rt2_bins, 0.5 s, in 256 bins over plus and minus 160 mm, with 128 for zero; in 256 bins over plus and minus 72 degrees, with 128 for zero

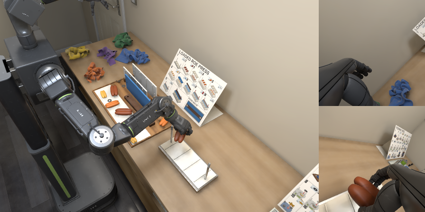R 500 -525 192, 10 7 -99, 55 -83 -1, 43, tips 13 10 104, 20 65 105, 6 65 105, -8 35 48, -18 35 44. L 511 345 453, 20 -2 -98, -98 9 -20, 81, tips 13 10 103, 18 -89 104, 3 -90 105, -11 -90 102, -24 -88 86. Base. Camera 11 -1053 1082, 39 58 -71, 83 -56 0

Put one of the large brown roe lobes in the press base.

0 127 91 50 124 136 86 166 129 129 128 128 128 128 128 128 128 128 128 128 128 128 128 128 128 128 128 128 128 0 128 128 128 128 128 128 128 128 128 128 128 128 128 128 128 128 128 128
